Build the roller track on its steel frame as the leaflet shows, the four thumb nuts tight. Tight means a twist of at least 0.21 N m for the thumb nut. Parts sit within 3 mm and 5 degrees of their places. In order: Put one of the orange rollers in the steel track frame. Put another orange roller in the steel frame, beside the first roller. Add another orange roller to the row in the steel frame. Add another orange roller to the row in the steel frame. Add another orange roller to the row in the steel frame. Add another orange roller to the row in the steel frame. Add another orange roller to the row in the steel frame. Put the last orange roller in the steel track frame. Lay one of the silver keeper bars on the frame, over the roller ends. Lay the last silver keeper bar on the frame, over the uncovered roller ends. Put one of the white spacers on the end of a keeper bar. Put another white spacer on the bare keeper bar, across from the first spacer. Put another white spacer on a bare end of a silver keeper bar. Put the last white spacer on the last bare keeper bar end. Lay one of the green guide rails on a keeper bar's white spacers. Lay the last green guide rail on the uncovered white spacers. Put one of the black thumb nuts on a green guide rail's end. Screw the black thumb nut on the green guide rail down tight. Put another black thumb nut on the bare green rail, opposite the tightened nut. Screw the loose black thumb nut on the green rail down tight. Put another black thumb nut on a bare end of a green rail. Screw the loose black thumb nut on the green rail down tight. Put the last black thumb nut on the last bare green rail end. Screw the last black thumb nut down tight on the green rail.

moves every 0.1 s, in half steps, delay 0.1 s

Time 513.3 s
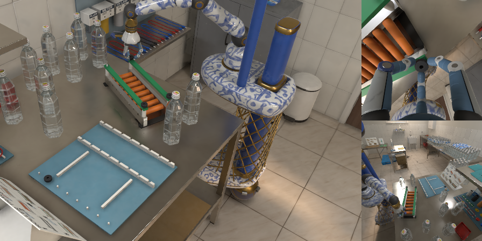C541 R459768675500600500535500594031t500476645i521511645m478511645e538684678

R500500500500382500500t500497501i502502501m499501501
R500500500502382500500i502502501m499502501
R500500500502384500500m499502501
R500500500500382500500t500499500
R502498500500382500500i501501500
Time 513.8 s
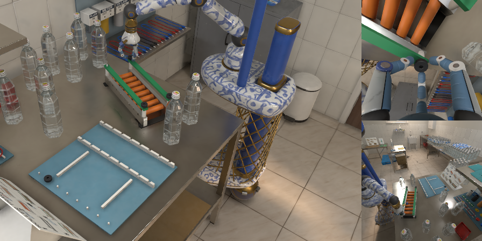C541 R459768675500600501425500566037t500473646i523513646m477513646e537683685

R502498500500384500500m499500500
R500500500500382500500
R500500502500382500500
R500500502502382500500
R502500500502384500500
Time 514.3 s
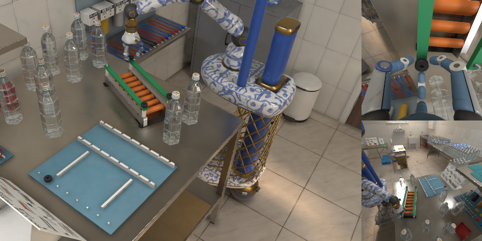C541 R459768675499600500407499463039t500472646i524514646m476513646e537683692

R500500500500384498500
R500500500500382498500
R500500500500382500500
R502500500502384500500
R502500500502382500500
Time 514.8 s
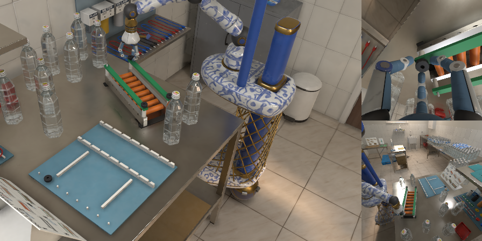C541 R459768675500600500478500402039t500472646i524514646m476513646e536685696

R500500500500380500500
R500500500500382500500
R500500500500390500500
R500500500500430500500
hold
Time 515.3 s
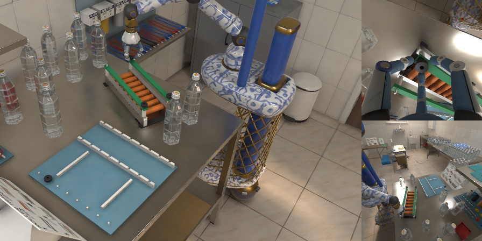C541 R459768675500600500575500433039t500472646i524514646m476513646e534688702

hold
hold
R500498500500504500500t500504500i496498500m504498500
R500496500500508500500
R500498500500512500500t500504500i496498500m504498500
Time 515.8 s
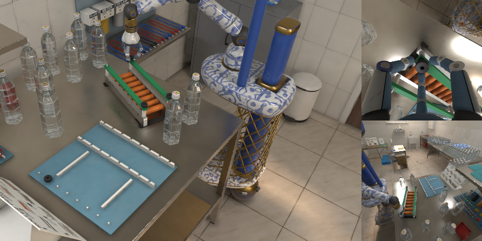C541 R459768675500600500574500433033t500475646i521513646m478512647e534688702

R500502500500518500500t500504500i496497500m504498500
R500502500500546500500t500504500i496497500m504498500
R502500500500576500500t500501500i498498499m503498499
R502500500500592500500t500507496i489494494m511493494
R500500500500594500500t500513493i481491489m518489489
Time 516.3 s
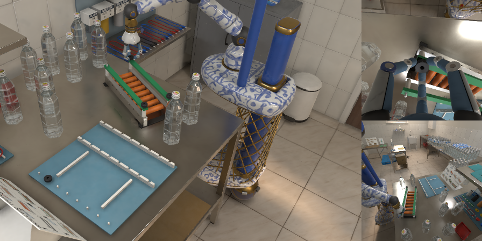C541 R460768675500600500539500408026t500479646i519509646m481512647e535687701

R498498500500596500500t500514493i480490488m520487487
R498496500500596500500t500516492i475489485m524485484
R500496502500596502500t500518491i473489484m525484483
R500496502500596502500i473489483
R498496501498596500500
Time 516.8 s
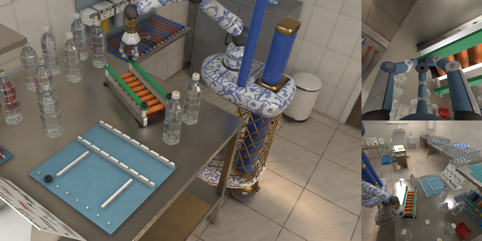C541 R460768675500600500453500412022t500482645i518507645m484511645e536684696

R498496501498596500500m524483483
R498496501500596500500
R498496501500596500500i472491484
R498496501500596502500
R498496501500596502500
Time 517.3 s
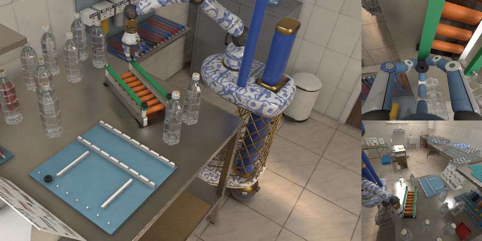C541 R460768675500600500402500481022t500482645i518506645m484511645e536684691

R499496504500596500500
R499496504500596500500
R499494504500594500500i473492484m524484484
R499494504500596502500
R499496504500598502500
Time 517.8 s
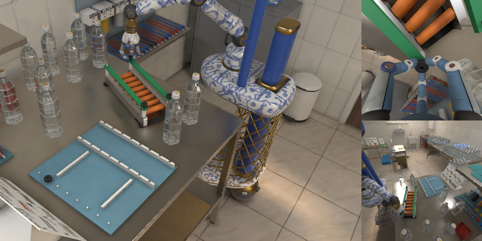C541 R459768675500600500423500564022t500482645i518507645m484511645e537683685

R499494504500598500500
R499494504500598500500
R500494502500596500500t500517491i473494485m522483485
R500494502500596500500
R499494504500596500500i471496485m520481485
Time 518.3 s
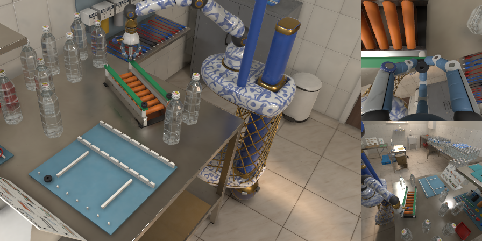C541 R459768675501600500502500600022t500482645i519504645m485513645e538684680

R500494502500596502500
R499494504500592502500i470499485m517477486
R499494504500558500500t500516491m515475486
R501496502500522498500i471501485m513472486
Rt501516492i475503488m513471486
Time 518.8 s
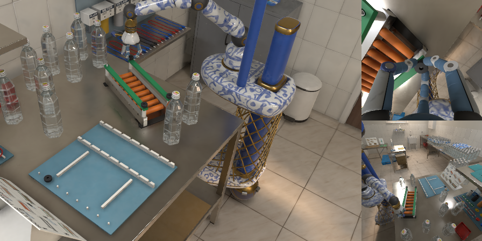C541 R459768675501600500565500576021t500481645i516503644m488517645e538684676

Rt501515492i476505489m512471486
R502494499500504500500t501515492m511470486
R502496499500514500500t501515492i476506489m510469486
R502496499500526500500t501516492m511469485
R503496497500532500500t501517492m511468485
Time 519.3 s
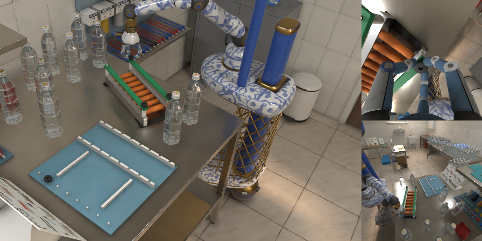C541 R459768676501600500570500571021t500481645i515504644m487516646e538685676

R503496497500532500500t501517491i476506489m512468484
R503496497500522500500
R502496499t501516492i474507488
R502498500500500500500
hold
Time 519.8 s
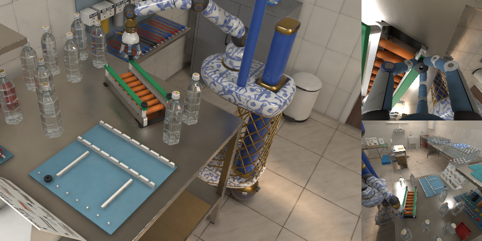C541 R459768675501600500581499559021t500482645i516503644m484513646e538685675

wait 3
Rt501515493i475506489m516474485
R502500500t500507497i487503496m509487494
Rt500500499i500500501m500499500
Rt500499500i501501500m499500500
R500500500t500499500i501502500m498500500
Rt500499500i501503500m497500500
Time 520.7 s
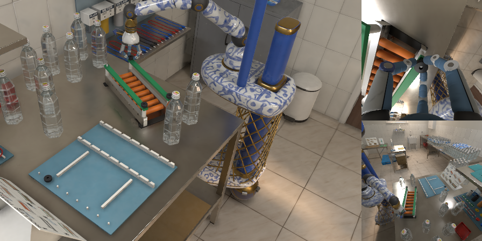C541 R459768675501600500581499559025t500479645i519502645m483515646e538685675

R500494500t500497500i502503500m497501500
R502476500t500491501i507509501m492502500
R502452500500496500500t500492501i507509501m493501500
R506416501500484500500i505508501
R512390503500468500500i502504501
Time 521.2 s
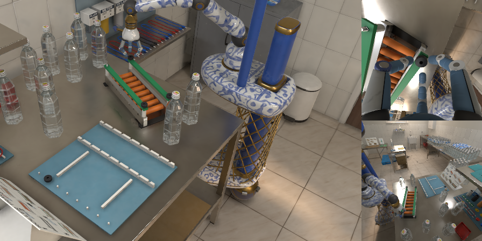C541 R459761675500600500579499561041t500471646i525512646m476516646e539683676

R525376508500454500500i501502501
R542376515500444500500m499500500
R563382520500438500500i500501500
R580394525500436498500
R597416531500442498500
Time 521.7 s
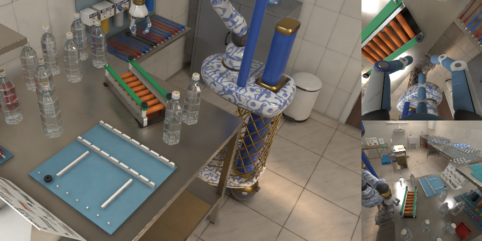C541 R472727679499600500538500593044t500470646i526515647m474516646e555668682

R601440532500452498500
R586466526500466498500
R562484518501480496500
R531496510501490496500
hold
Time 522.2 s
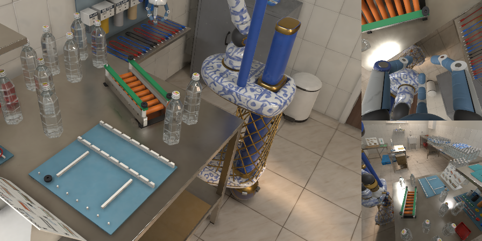C541 R491718684500600500511500599044t500470646i526515646m474516646e572657687

hold
hold
hold
hold
B496500500
B488499500
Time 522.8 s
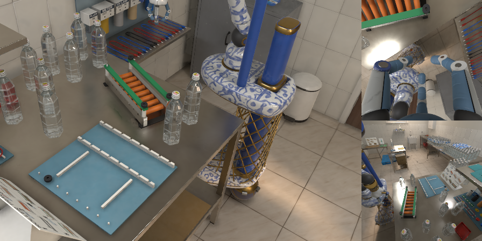C541 R491718684501600500511500599044t500470646i526515646m474516646e573657687

B480498501
B472498501
B464498501
R502500499 B457497502
B450496502
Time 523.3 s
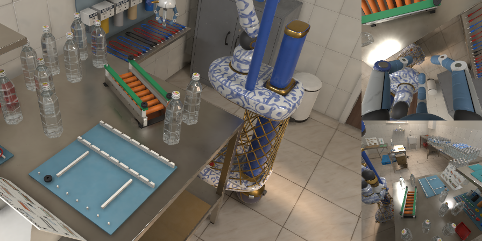C541 R503718676501600500510500599044t500470646i526515646m474516646e583657681

B444496502
B439496502
B435495503
B431495503
B431495502
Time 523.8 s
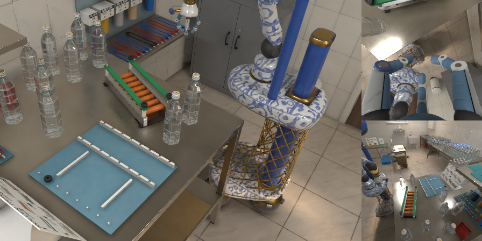C541 R531718658501600500509500600044t500470646i526515646m474516646e609657664

B428495502
B428494503
B428494503
B430495503
B434496502
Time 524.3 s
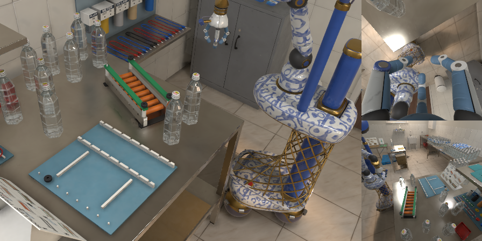C541 R567718635500600500508500600044t500470646i526515646m474516646e648657640

B437496502
B442495502
B447496502
B454497502
B461497501
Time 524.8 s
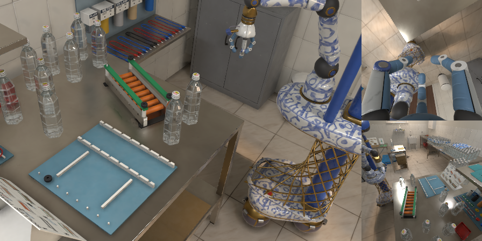C541 R592718619500600500508500600044t500470646i526515646m474516646e674657625

B469497501
B476498501
B485499501
B494500500
B499501500
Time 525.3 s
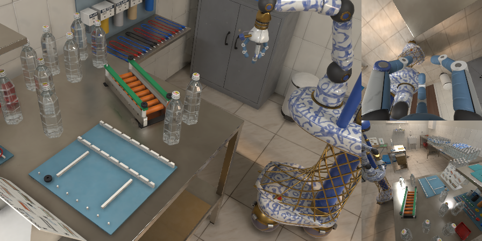C541 R602718613500600500507500600044t500470646i526515646m474516646e683657619

B500503500
B500506500
B501508500
B501510500
B501512500
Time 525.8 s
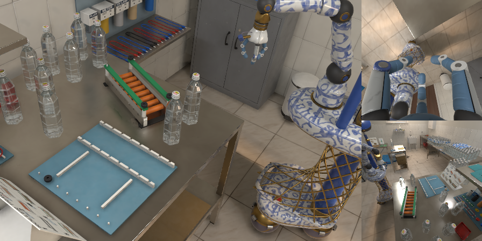C541 R600718611501600500507500600044t500470646i526515646m474516646e681657616

B501515500
B501518500
B501520500
B502521501
B502524501
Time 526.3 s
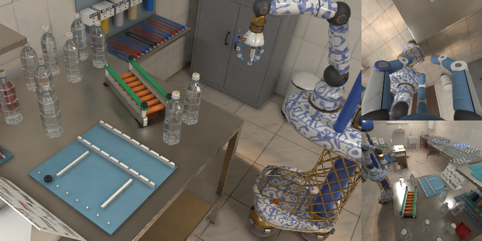C541 R595718604501600500507500600044t500470646i526515646m474516646e677657611

B501526500
B501528500
B502531500
B502532500
B502534500
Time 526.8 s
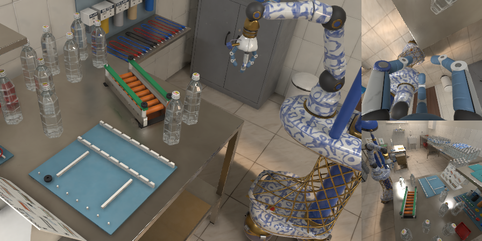C541 R585718592501600500507500600044t500470646i526515646m474516646e668657599

B502536501
B502538501
B502540500
B503542500
B503543500
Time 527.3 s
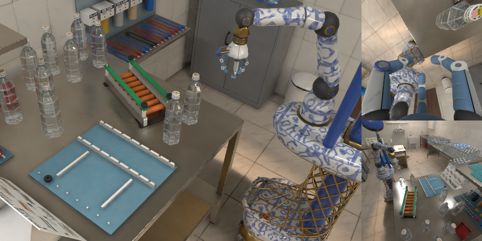C541 R573718576501600500507500600044t500470646i526515646m474516646e656657584

B502544500
B502545500
B503547501
B503548501
B503550500
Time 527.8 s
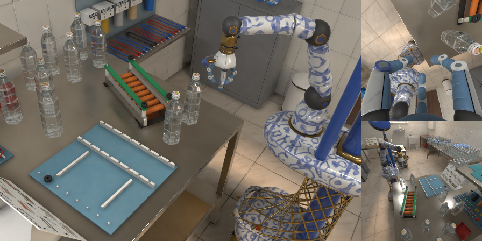C541 R558718557500600500507500600044t500470646i526515646m474516646e641657565

B503550500
B503552500
B503552501
B503553501
B503554500
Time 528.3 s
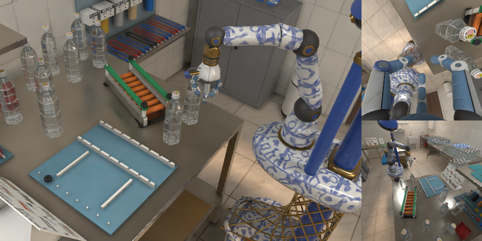C541 R540718532501600500507500600044t500470646i526515646m474516646e621657538

B503553500
B503555501
B503555501
B503555500
B504556500
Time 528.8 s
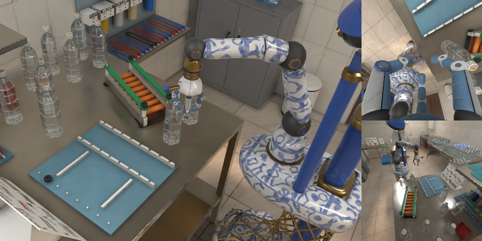C541 R524718511501600500506500600044t500470646i526515646m474516646e607657520

B504556500
B503555501
B503555501
B503555500
B503555500
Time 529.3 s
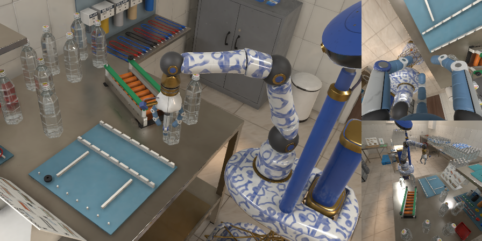C541 R506718487501600500506500600044t500470646i526515646m474516646e589657496

B503554500
B503553501
B503553501
B503553500
B503550500
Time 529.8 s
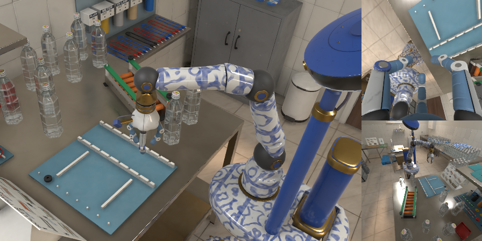C541 R488718464501600500506500600044t500470646i526515646m474516646e571657473

B503550501
B503549501
B503548500
B503546500
B502545500
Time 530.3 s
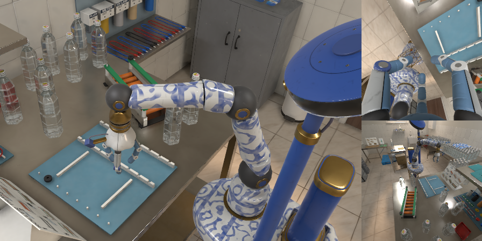C541 R472718443501600500506500600044t500470646i526515646m474516646e555657452

B502543500
B502543501
B503540501
B503539500
B502537500
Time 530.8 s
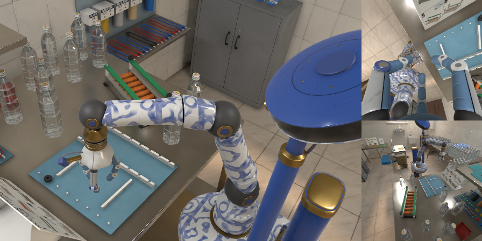C541 R459718425501600500506500600044t500470646i526515646m474516646e541657433

B502535500
B502533500
B502531500
B501529500
B501527501
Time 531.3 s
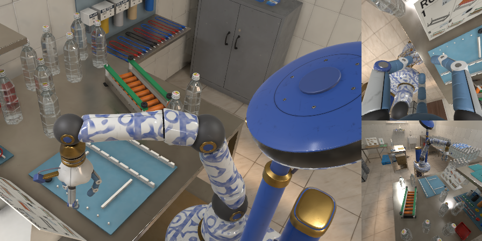C541 R448718410501600500506500600044t500470646i526515646m474516646e530657418

B501525501
B502523500
B502521500
B501518500
B500516500
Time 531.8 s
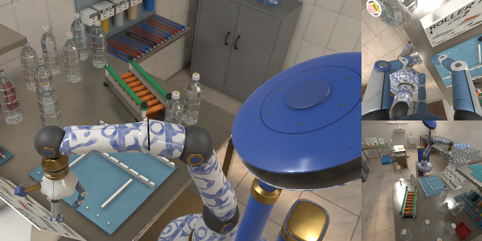C541 R440718400501600500506500600044t500470646i526515646m474516646e522657408

B501514500
B501511500
B501509500
B500507500
B500504500
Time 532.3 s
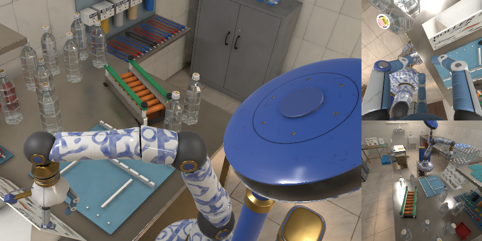C541 R437718395501600500506500600044t500470646i526515646m474516646e518657402

hold
hold
hold
hold
R499512520500496500500i499499500m501499500
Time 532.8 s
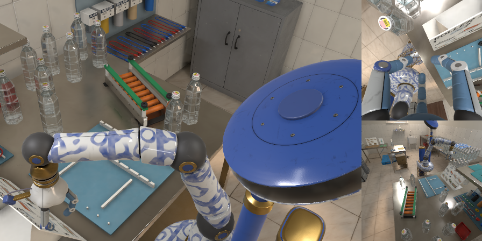C541 R436718394501600500506500600044t500470646i526515646m474516646e518657401

R497526543500490500500t500505499i493496498m507496498
R494544571500480500500t500501500i498499500m502498500
R489558592500470500500t500506498i492495497m507495497
R481566607500460500500t500498501i503502501m497501501
R476568611501454502500
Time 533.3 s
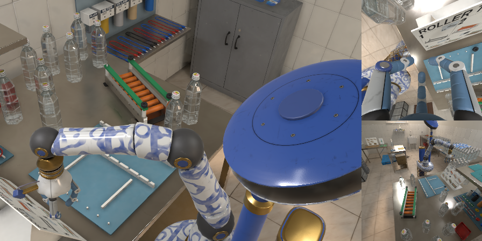C541 R435729411501600500488501599032t500474645i520512645m479512645e516657405

R470568610501450502500
R466568609501446502500
R458566607501444502500
R454566608501442502500
R450568607502440500500
